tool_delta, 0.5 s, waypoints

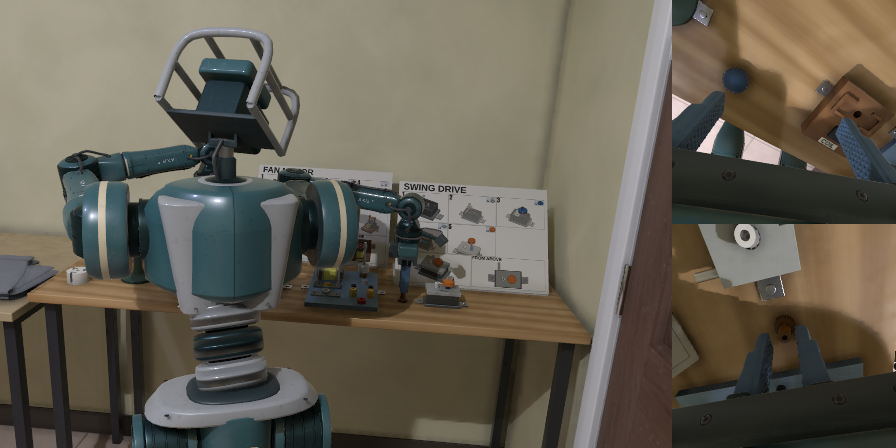R 200 527 1385, 0 100 0, -7 0 -100, 24. L -305 424 1433, 0 100 0, 96 0 29, 110. Base. Camera 1390, 1 26 97, 100 -5 0

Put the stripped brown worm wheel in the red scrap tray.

R500501514 L500500500
